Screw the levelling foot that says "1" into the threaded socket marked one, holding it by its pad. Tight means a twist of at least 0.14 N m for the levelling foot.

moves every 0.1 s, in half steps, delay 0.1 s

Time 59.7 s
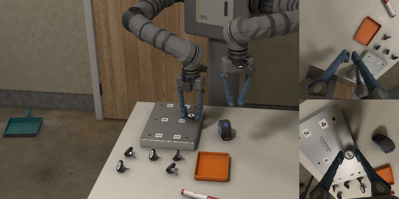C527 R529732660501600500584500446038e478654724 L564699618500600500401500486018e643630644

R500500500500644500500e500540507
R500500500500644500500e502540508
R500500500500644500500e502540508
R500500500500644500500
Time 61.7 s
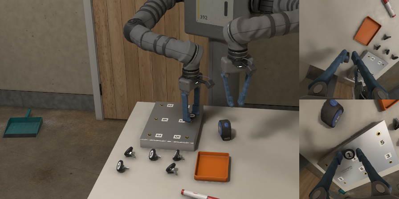C527 R529732660500600499448499415049e478665726 L564699618500600500401500486018e643630644

R500498500500352500500e497466495
R500500500502352499500
R500500500502352499500
R500500500500352500500
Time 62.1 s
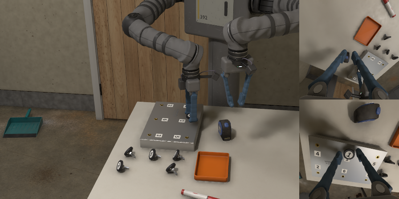C527 R529732660500600500526500403049e478659725 L564699618500600500401500486018e643630644

R500500500499350498500
R500498500499350498500
R500498500500350500500
R500498500500352500500
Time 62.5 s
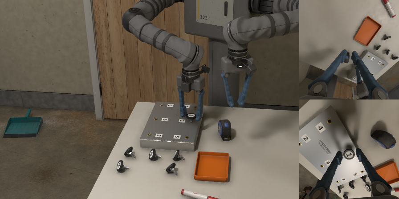C527 R529732660501600500588500453049e478653724 L564699618500600500401500486018e643630644

R500500500500352500500
R500500500500352500500
R500500500500350500500e505478497
R500500500500350500500
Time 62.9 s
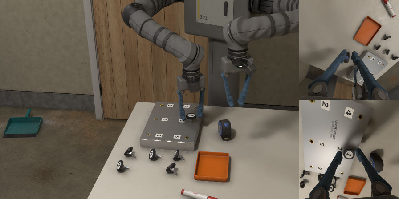C527 R529732660500600501597500523049e479648723 L564699618500600500401500486018e643630644

R500500500500350500500
R497500499500352500500
R500500500502352499500
R500500500502352499500
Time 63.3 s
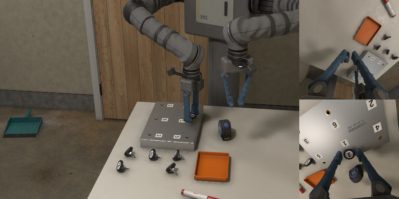C527 R529732660499600500540500592049e480644723 L564699618500600500401500486018e643630644

R500498500500350500500
R500500500500350500500
R500500500500350500500
R500500500500352500500
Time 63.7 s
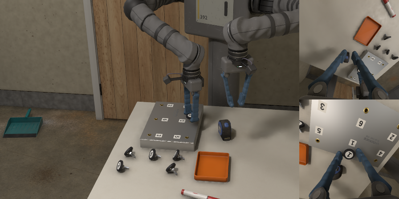C527 R529732660499600500470500595049e481640722 L564699618500600500401500486018e643630644

R500500500500358500500
R500500500500396500500
R499500498
hold
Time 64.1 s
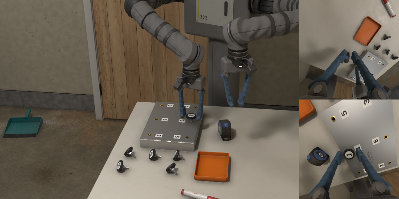C527 R529732660499600499408500539049e481638722 L564699618500600500401500486018e643630644

hold
hold
hold
R500500500500510500482e498508501
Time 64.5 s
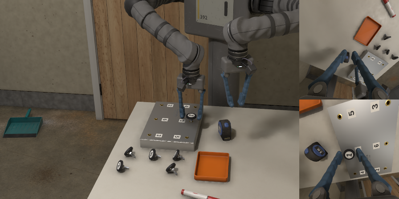C527 R529732660499600499404500529049e482637722 L564699618500600500401500486018e643630644

R500500500500524500500
R500500500500562500500
R500500500500600500500
R500500500500630500500
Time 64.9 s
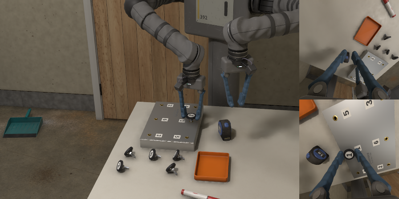C527 R529732660499600499412500547038e481638722 L564699618500600500401500486018e643630644

R500500500500642500500
R500500500500648500500
R500500500500648500490
R500500500500650500500e491524505
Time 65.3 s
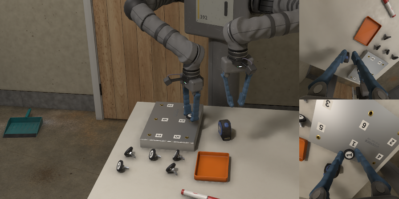C527 R529732660499600500469500595038e481640722 L564699618500600500401500486018e643630644

R500500500500650500500e491528505
R500500500500650500500
R500500500500648500500
R500500500500648500500
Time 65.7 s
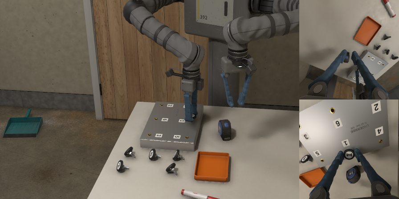C527 R529732660499600501549500587038e480644722 L564699618500600500401500486018e643630644

R500500500500648500500
R500500500500650500500
R500500500500650500500
R500500500500650500500e492534507
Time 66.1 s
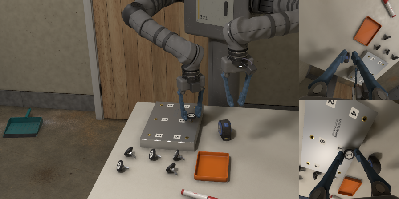C527 R529732660500600501597500524038e479648723 L564699618500600500401500486018e643630644

R500500500500650500500e492536507
R500500500500650500500e495536508
R500500500500650500500e497536506
R500500500500648500500
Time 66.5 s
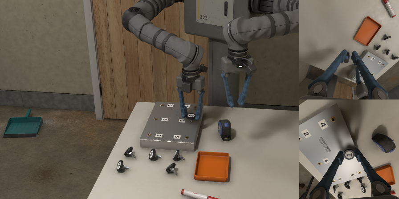C527 R530733660501600500583500445038e478653724 L564699618500600500401500486018e643630644

R500500500500648500500
R500500500500650500500
R500500500500650500500
R500500500500650500500
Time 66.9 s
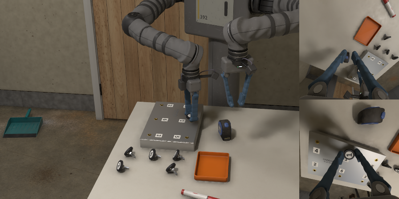C527 R530733660501600499517499401038e477659725 L564699618500600500401500486018e643630644

R498500501500648500500
R498500501500648500500
R498500501500642500500e510544508
R498500501500604500500
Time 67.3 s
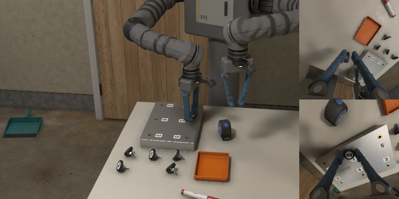C527 R530733660500600499440499420038e478665726 L564699618500600500401500486018e643630644

R500500500500560500500
hold
hold
hold
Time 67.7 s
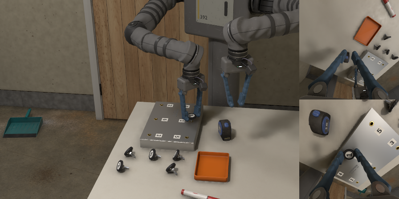C527 R529733660500600499416499446038e479669727 L564699618500600500401500486018e643630644

hold
R498500501500490500511
R498500501500476500500
R498500501500438500500
R498500501500400500500
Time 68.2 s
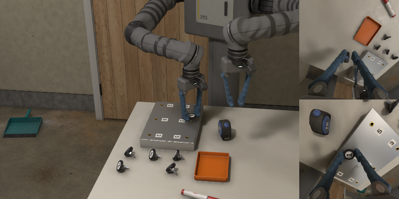C527 R529733660500600499418499443038e479669727 L564699618500600500401500486018e643630644

R500500500500370500500
R500500500502356499500
R500500500502352499500
R500500500501352497500
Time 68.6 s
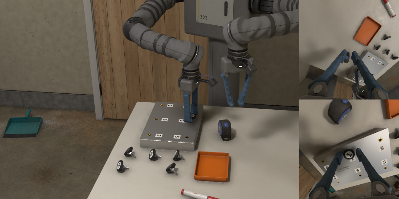C527 R529733660500600499466499406049e478663726 L564699618500600500401500486018e643630644

R500500500499352498500
R500500500499352498500
R500498500500352500500
R500498500500352500500e503470494
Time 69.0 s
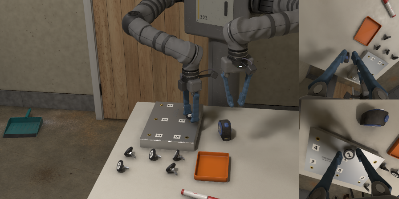C527 R529733660501600500545500411049e477657725 L564699618500600500401500486018e643630644

R500498500500352500500
R500500500500350500500
R500500500500350500500
R500500500500350500500
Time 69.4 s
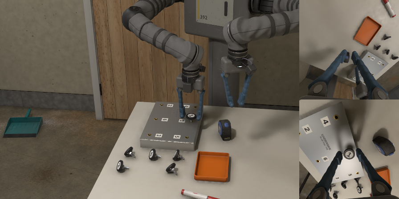C527 R529733660500600500596500472049e478652724 L564699618500600500401500486018e643630644

R500500500500352500500
R500500500502352499500
R500500500502352499500
R499500498502350499500
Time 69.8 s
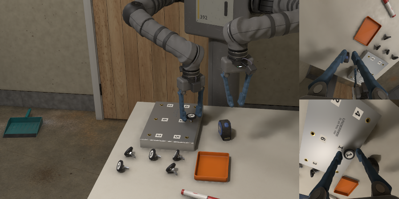C527 R529733660499600501586500551049e479647723 L564699618500600500401500486018e643630644

R500498500499350498500
R500500500499350498500e502484499
R500498500500352500500e502486499
R500500500500352500500
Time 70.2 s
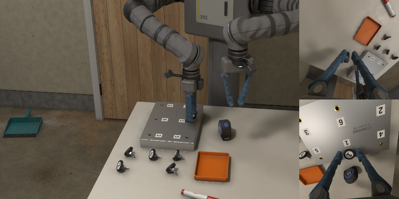C527 R529732660500600500520500598049e480643722 L564699618500600500401500486018e643630644

R502500499500352500500
R500500500500350500500
R500500500500350500500
R500500500500358500500
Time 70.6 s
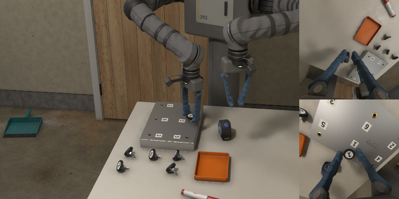C527 R529733660499600500443500582049e481640722 L564699618500600500401500486018e643630644

R500500500500396500500
hold
hold
hold
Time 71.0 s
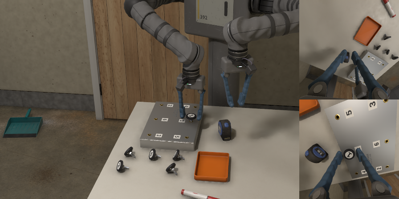C527 R529733660500600499405500532049e481638722 L564699618500600500401500486018e643630644

hold
hold
R500500500500510500482
R500500500500524500500
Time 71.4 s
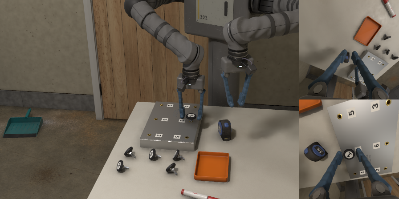C527 R529733660500600499404500529049e481638722 L564699618500600500401500486018e643630644

R500500500500562500500
R500500500500600500500
R500500500500630500500
R500500500500642500500
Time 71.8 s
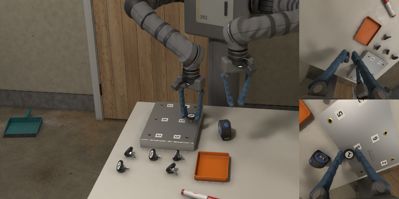C527 R529733660499600500421500561039e481638722 L564699618500600500401500486018e643630644

R500500500500648500500e495522503
R500500500500648500500
R500500500500650500500
R500500500500650500490
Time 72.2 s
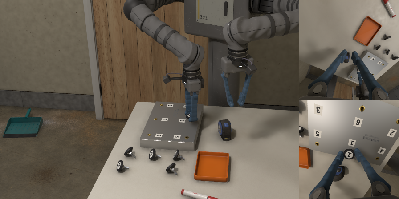C527 R529733660499600500489500599038e480641722 L564699618500600500401500486018e643630644

R500500500500650500500
R500500500500648500500
R500500500500648500500
R500500500500648500500
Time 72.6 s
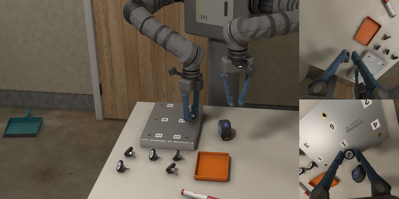C527 R529733660499600501565500576038e480645723 L564699618500600500401500486018e643630644

R500500500500650500500e491532508
R500500500500650500500
R500500500500650500500
R500500500500650500500
